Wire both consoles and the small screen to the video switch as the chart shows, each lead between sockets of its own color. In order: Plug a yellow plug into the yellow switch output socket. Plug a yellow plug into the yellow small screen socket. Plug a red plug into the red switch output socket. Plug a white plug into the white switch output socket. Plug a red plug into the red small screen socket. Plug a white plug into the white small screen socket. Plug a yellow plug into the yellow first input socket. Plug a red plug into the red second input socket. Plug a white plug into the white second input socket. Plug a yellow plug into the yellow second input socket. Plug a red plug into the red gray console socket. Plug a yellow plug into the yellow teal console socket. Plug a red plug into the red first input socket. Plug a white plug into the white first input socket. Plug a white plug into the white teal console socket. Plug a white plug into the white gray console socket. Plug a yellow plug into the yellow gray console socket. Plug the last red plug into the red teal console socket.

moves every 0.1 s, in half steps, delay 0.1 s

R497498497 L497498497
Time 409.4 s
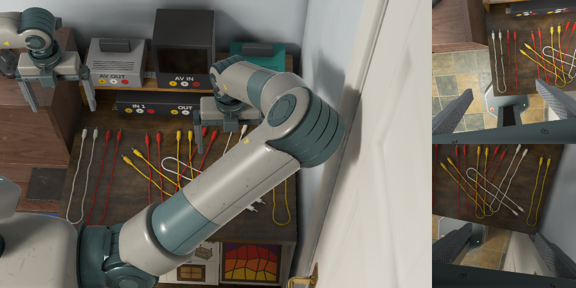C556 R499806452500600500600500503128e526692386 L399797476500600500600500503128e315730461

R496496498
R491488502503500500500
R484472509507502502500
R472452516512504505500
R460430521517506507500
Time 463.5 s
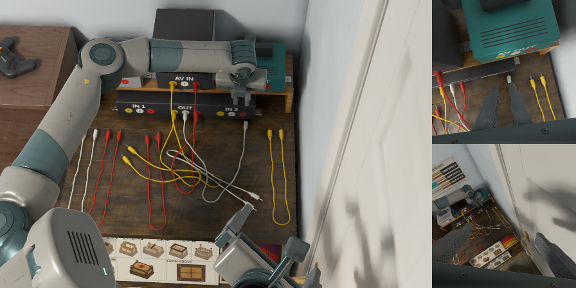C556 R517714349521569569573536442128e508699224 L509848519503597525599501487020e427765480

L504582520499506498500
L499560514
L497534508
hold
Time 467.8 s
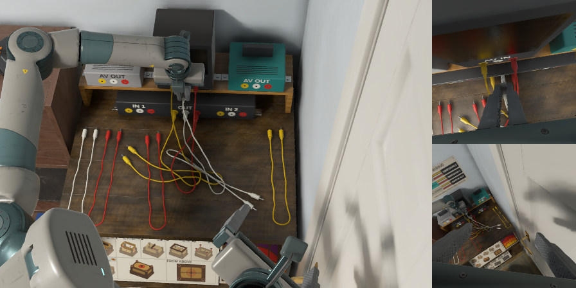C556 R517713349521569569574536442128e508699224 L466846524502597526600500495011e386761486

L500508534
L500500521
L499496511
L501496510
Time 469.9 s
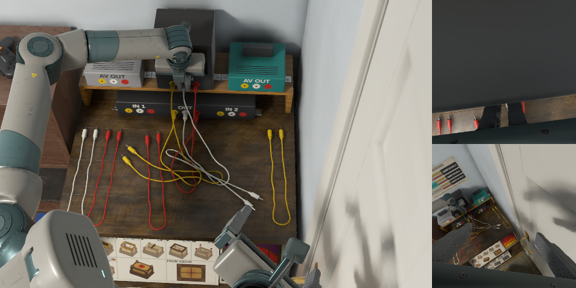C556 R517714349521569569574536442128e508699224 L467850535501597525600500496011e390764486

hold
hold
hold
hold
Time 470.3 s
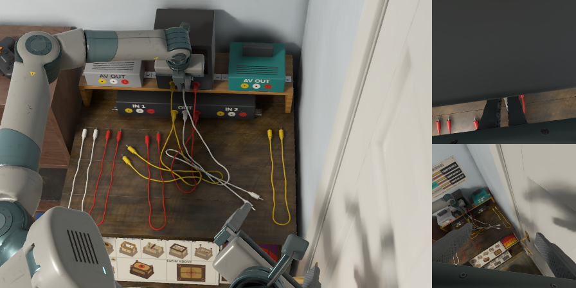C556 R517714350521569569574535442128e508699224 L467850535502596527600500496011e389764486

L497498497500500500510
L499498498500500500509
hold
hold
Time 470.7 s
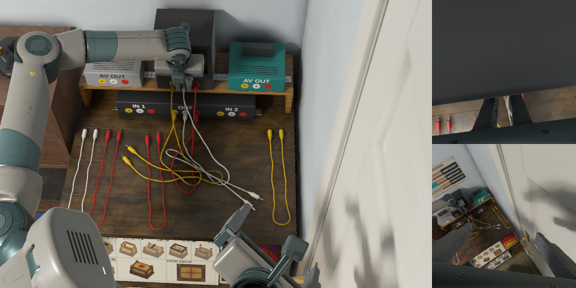C556 R517714349521569569574536442128e508699224 L466850535502596527600500496020e389764486

L500498500
hold
hold
hold
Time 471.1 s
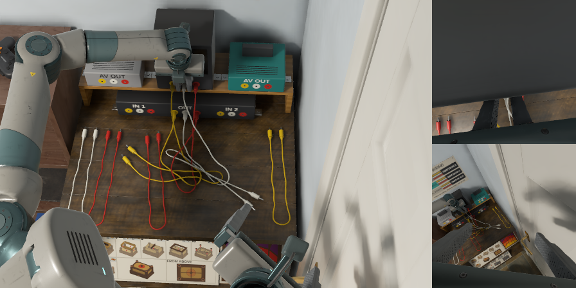C556 R517714350521569569574536442128e508699224 L467850535501596527600500496020e389764486

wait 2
L498478491e503484500
L497460484500498500500
L493448461500486500500
L483450435500470500500
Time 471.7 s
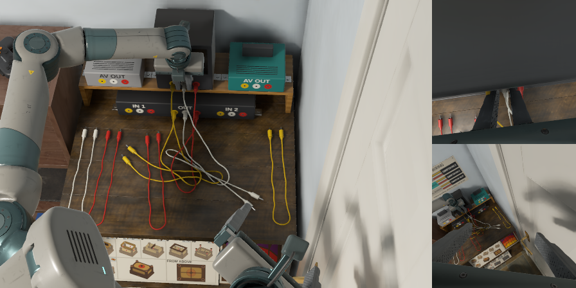C556 R517714350521569569574535442128e508699224 L466846534501596527600500496020e388762486

L455466415498452501500
L427480404498440501500
L409490407498432501500
L409490417498426501500e447490493
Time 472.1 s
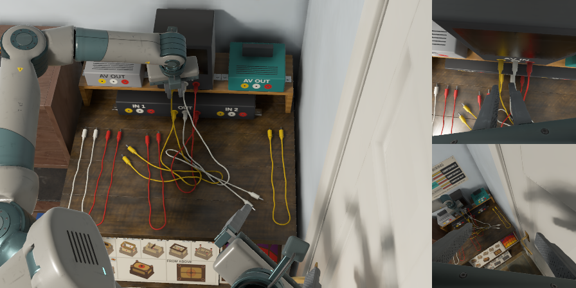C556 R517714349521569569574536442128e508699224 L459841520494596526597500523020e383758485

L424488436497422500500e466490495
L439490457497424500500e480490496
L452516475498436501500
L460544490498450501500
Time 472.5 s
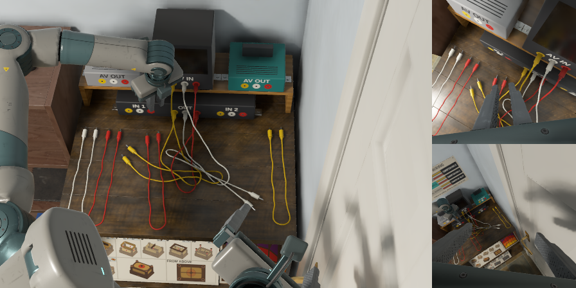C556 R517714349521569569574535442128e508699224 L447840510485597521579499561020e375756484

L466556498498470501500
L474550501
L484532500
hold
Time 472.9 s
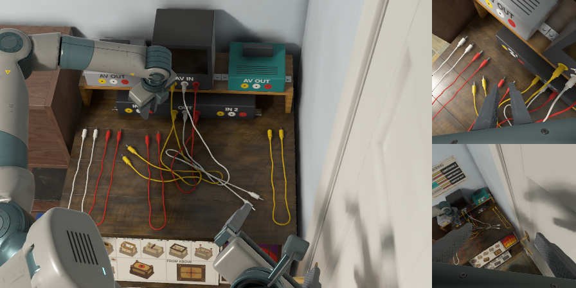C556 R517714350521569569574536442128e508699224 L442848510481597517567500574020e374760484

hold
hold
hold
hold
hold
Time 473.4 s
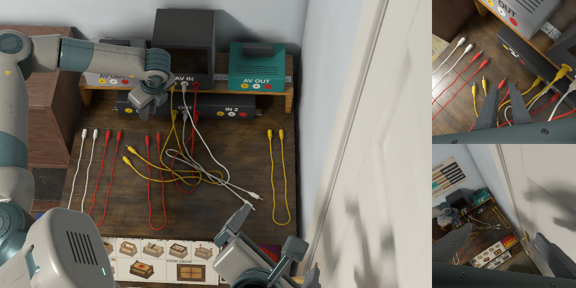C556 R517714349521569569574536442128e508699224 L441849510481597517567500574020e374761484

hold
L500498497
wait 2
L491512489
L480528483502498499500
L462548472
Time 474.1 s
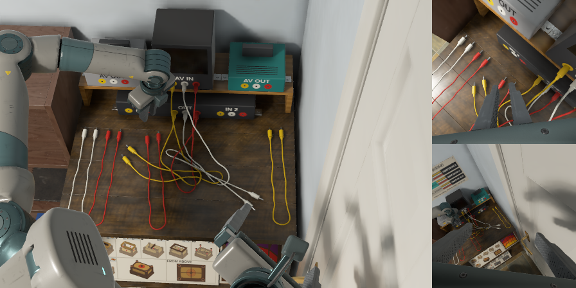C556 R517714349521569569574536442128e508699224 L441850509481597517567500574020e374761484

L452558463
L445558455
L448552455
L456542461
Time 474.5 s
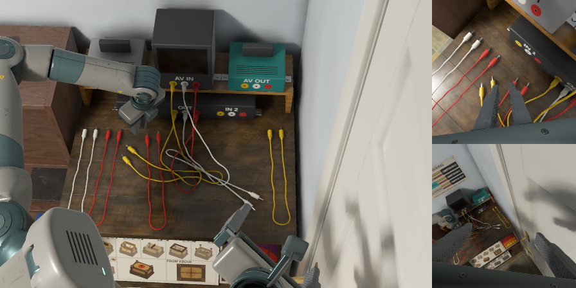C556 R517714349521569569574536442128e508699224 L432861503481597518567499575020e366766483

L468530472
L481516482
L492506491
hold
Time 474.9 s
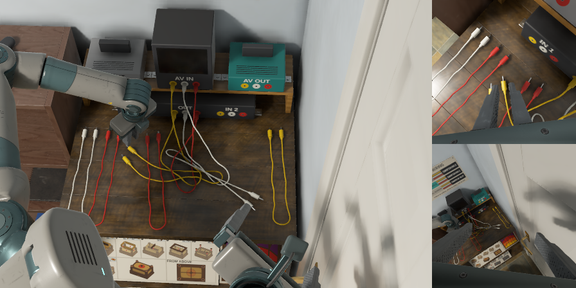C556 R517714349521569569574536442128e508699224 L428865499481597518567499575020e362768482

hold
hold
L499516498e510500502
L499536498500500503500
L499554498
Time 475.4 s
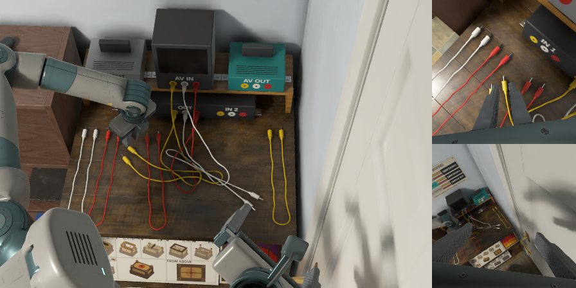C556 R517714349521569569574536442128e508699224 L428867499481597517566500575020e363768482

L499564498
L500560497501500502500
L499548498503500500500
L499530496
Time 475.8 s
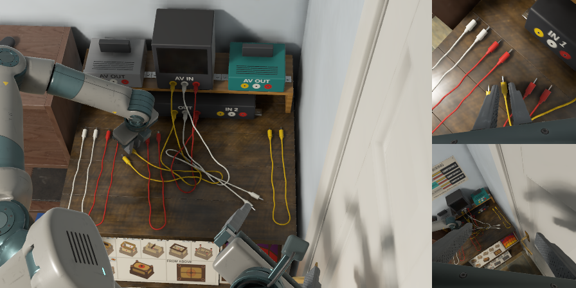C556 R517714350521569569574535442128e508699224 L428877499479596517566501575020e366772483

hold
hold
hold
L500498500500500500480
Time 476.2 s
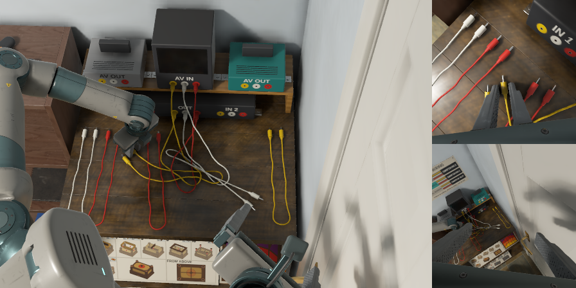C556 R517714349521569569574536442128e508699224 L428879499480596518566500575020e367774483

hold
hold
hold
hold
hold
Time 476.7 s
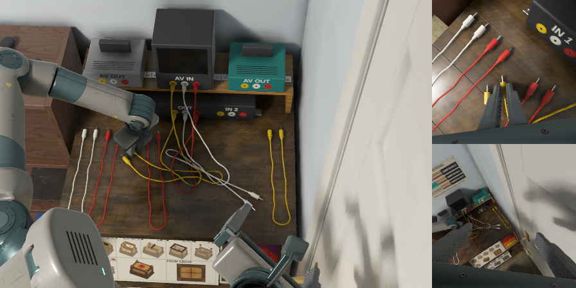C556 R517714350521569569574536442128e508699224 L428879499480596518566500575011e367774483

L505476493500502500500
L509452489500506500500
L515422484500522500500
Re503498500 L517408483500540500500e479454494
L510402496500560500500e462452490
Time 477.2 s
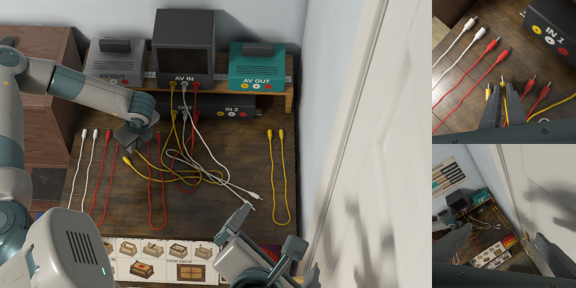C556 R517714350521569569574535442128e508699224 L429874498481596519569500572011e366772483

L499410517500574500500e446456483
L479430552497584500500
L461456584497586500500
L453498604497580500500
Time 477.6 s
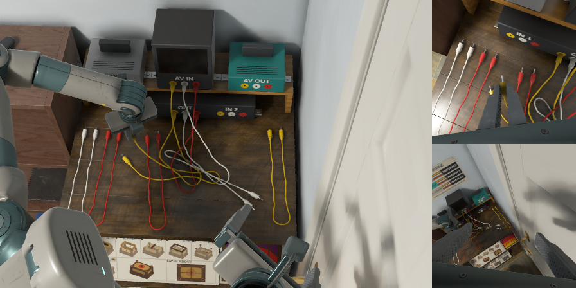C556 R517714349521569569574536442128e508698224 L430859500489596525592500540011e358764481

L456538607500570500500
L470574587503548500500
L484594561503526500500e515528505
L496582541
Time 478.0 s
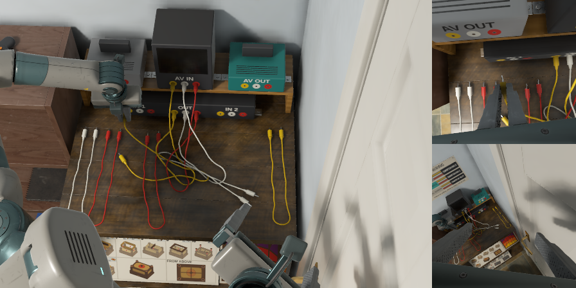C556 R517714350521569569574535442128e508698224 L423862517500597525600500501011e348766477

L499560530
L500532521
L499514514
L499502511
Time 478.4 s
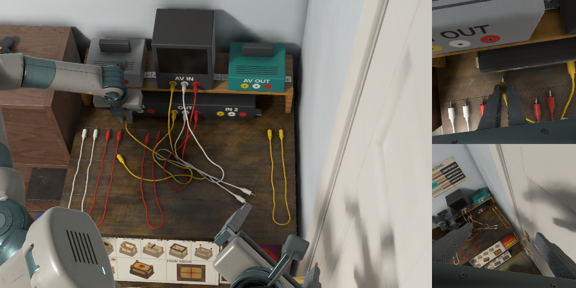C556 R517714350521569569574535442128e508699224 L423874524501597526600500496011e352770479

L499498508
L501498510
L501498513
hold
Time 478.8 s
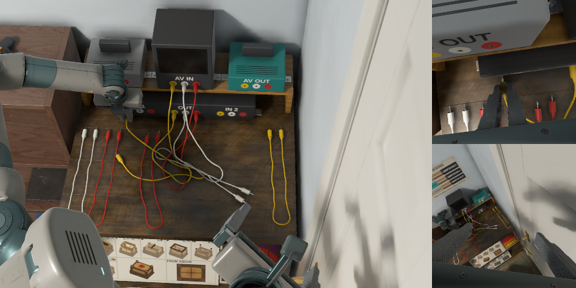C556 R517714350521569569574535442128e508699224 L422875526501597526600500496011e352770479

hold
hold
hold
L499498514
L500498521
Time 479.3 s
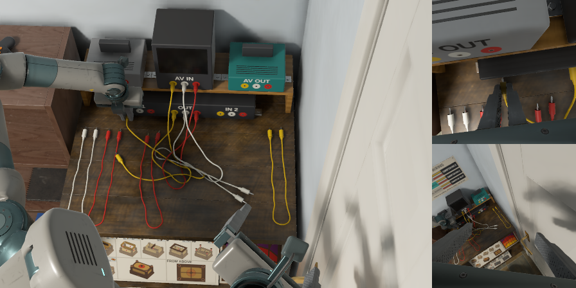C556 R517714349521569569574536442128e508699224 L423874526501597525600500496011e353770479

L501498528
L501498528
L500500527
hold
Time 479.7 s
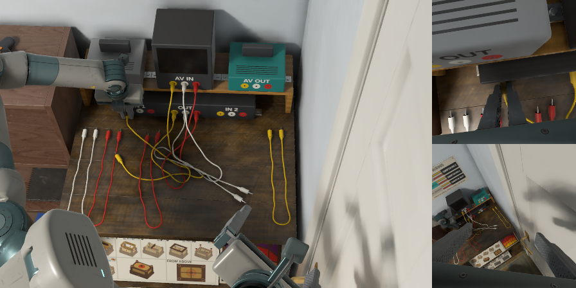C556 R517714349521569570574536442128e509698224 L423874529501597524600500496011e355770480

L498498507
L497498497
L499498496
hold
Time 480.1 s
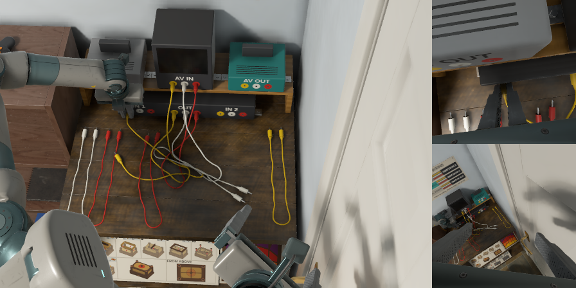C556 R517714349521569569574536442128e508699224 L423874529501597525600500496011e354770480

L499498496
hold
hold
hold
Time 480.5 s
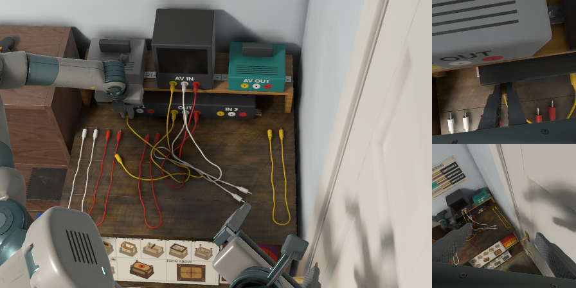C556 R517714350521569569574535442128e508699224 L423875529501597526600500496011e354770479

L499498498500500500510
L499498498500500500509
hold
hold
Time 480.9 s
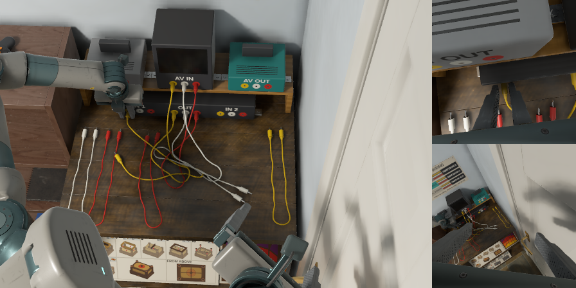C556 R517714350521569569574535442128e508699224 L422875529501597526600500496020e353770479

hold
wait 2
L499474493
L500450484
L499418477500502500500
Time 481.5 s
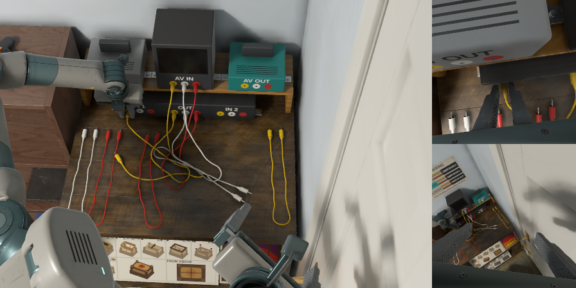C556 R517714350521569569574535442128e508699224 L423872528501597526600500496020e352769479

L498400470500504500500
L500380466500508500500e460462482
L504374459500510500500e470458484
L526382448500510500500
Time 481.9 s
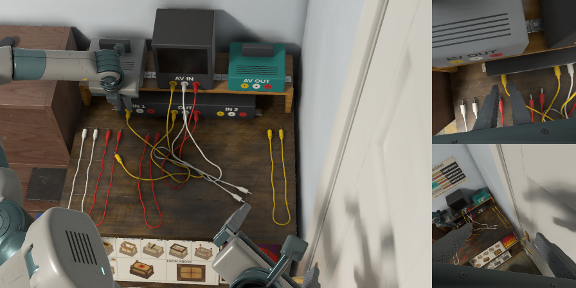C556 R517714350521569569574535442128e508699224 L423856524502596526600500493020e347765477

L551402434498510501500
L580438425498510501500
L599476425498512501500
L596528440498512501500
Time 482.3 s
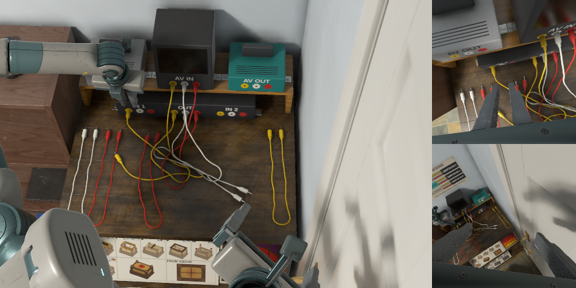C556 R517713349521569569574535442128e508699224 L434842512504597526599500486020e350759477

L582570463500512500500e582508530
L555600490500512500500
L529606509500510500500
L512594516
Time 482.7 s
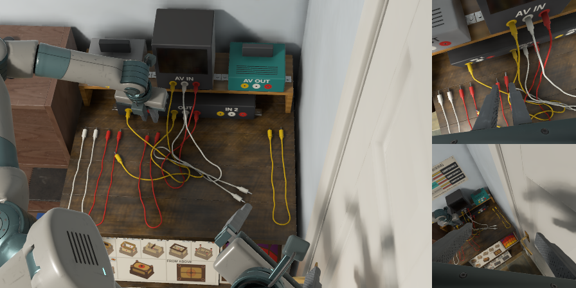C556 R517714350521569569574536442128e508699224 L445853508504597525598501481020e360760481

L503570516500506497500
L502542509
hold
hold
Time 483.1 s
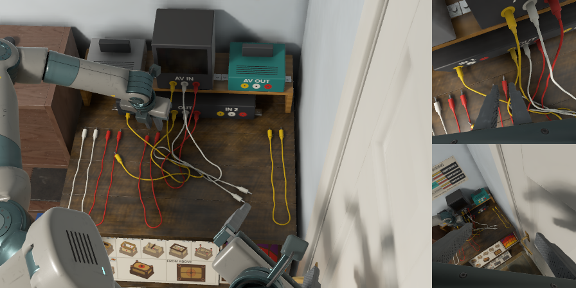C556 R517714350521569569574535442128e508699224 L446865511506597525597500478020e364765483

L499498498
hold
hold
L499516498501500502497
L500536497503498500500
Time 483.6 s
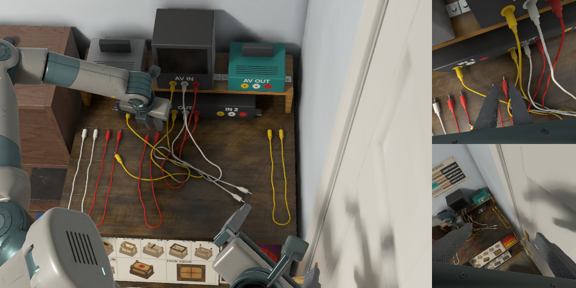C556 R517714349521569569574536442128e508699224 L445865511506597525597500478020e364766483

L500556497
L499564498504498499500
L499560498
L499548498
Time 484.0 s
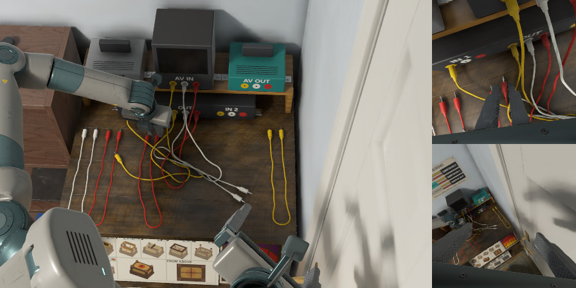C556 R517714350521569569574536442128e508699224 L446874511505596527598500479017e366770483

L500528497
L500512497502500499500
hold
L497500497
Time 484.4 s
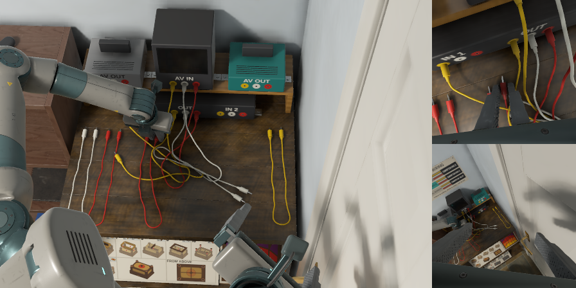C556 R517714349521569569574536442128e508699224 L446879511506596528598500479017e368773483

hold
L497502497500500500483
hold
hold
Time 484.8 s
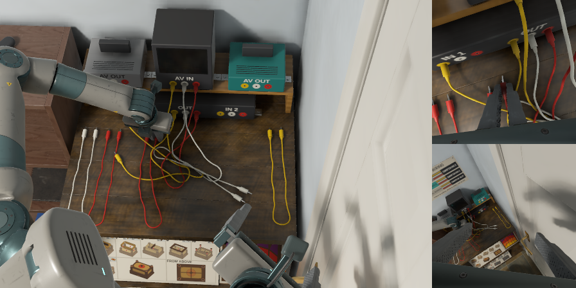C556 R517714349521569569574536442128e508699224 L446879511506596528598500479011e368773483

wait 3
L495480491e500486500
L494456484
L494424478500498500500
L495404470500496500500
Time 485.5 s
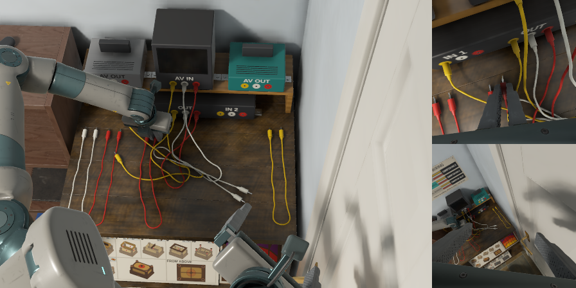C556 R517714350521569569574536442128e508698224 L445877510506596528598500479011e367771483

L494386466
L494376463498494501500
L504370462498494501500e485442492
L518376463498494501500
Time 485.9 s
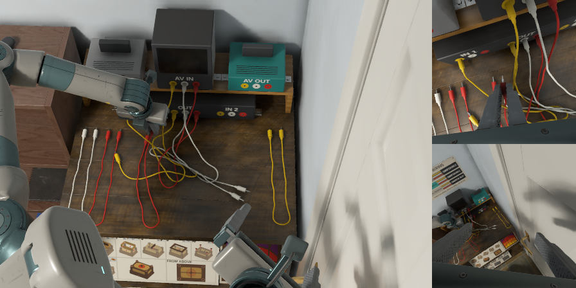C556 R517714349521569569574536442128e508698224 L444857505506596528598500481011e360762481

L556402473498494501500
L590432485497494503500
L619464497498494501500
L633484501498494501500
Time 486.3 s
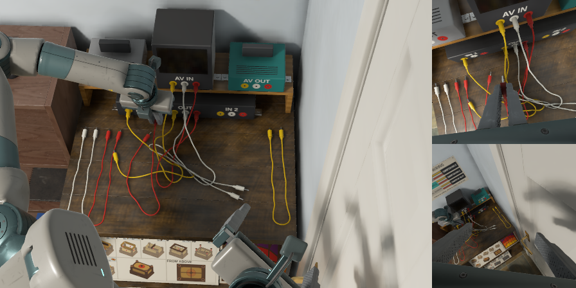C556 R517713349521569569574535442128e508699224 L454842501504596527599500485011e372755483

L636494504500494500500e641490513
L636498504502494499500e644492505
L636498504500494497500
L634502505500494497500
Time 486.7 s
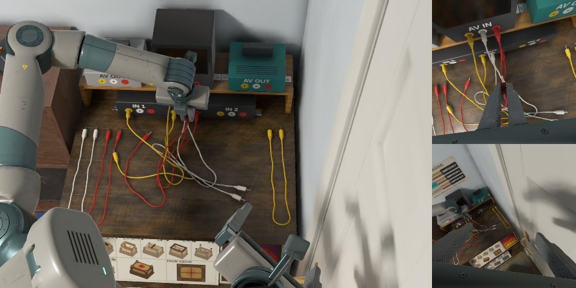C556 R517714350521569569573535442128e508699224 L476841502502596527599501488011e396754485

L624522512500494497500
L609548519502494499500
L575582528502494499500
L543606537502494499500
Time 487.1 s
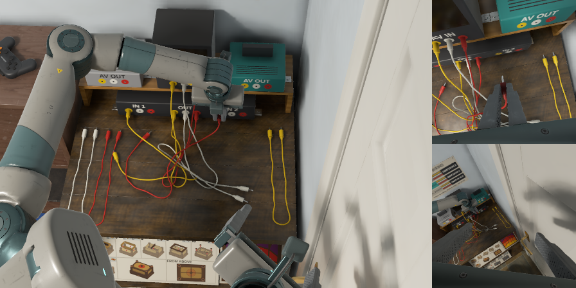C556 R517714349521569569573536442128e508699224 L495844504501597526600501492011e412757483

L515622542
L508624546500496497500
L520604551
L540576558502498499500
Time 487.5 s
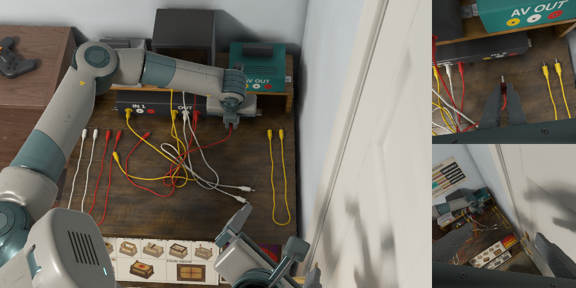C556 R517714349521569569574536442128e508699224 L501865511501597526600501495011e423772481

L547546554
L542528543
L525512529
L510504518
